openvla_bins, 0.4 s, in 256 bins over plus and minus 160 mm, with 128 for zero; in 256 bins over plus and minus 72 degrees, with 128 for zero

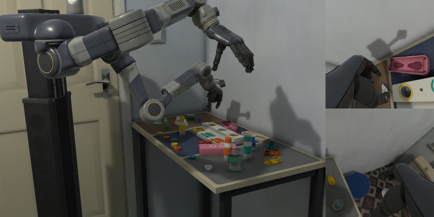R 217 -128 1067, 10 95 28, 84 7 -54, 96, tips 15 -12 123, 21 106 124, 4 106 125, -13 107 122, -28 104 102. L 248 -5 1659, -8 91 41, -72 24 -65, 25, tips 15 -19 124, 15 -74 125, 6 -44 74, -10 -40 66, -21 -39 60. Base. Camera 495, -4 -97 -23

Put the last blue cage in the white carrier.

128 128 128 128 128 128 255 128 128 128 128 128 128 128 128 128 128 128 128 128 128 128 99 113 198 139 112 139 66 128 128 128 128 128 128 128 128 128 128 128 128 128 128 128 128 128 128
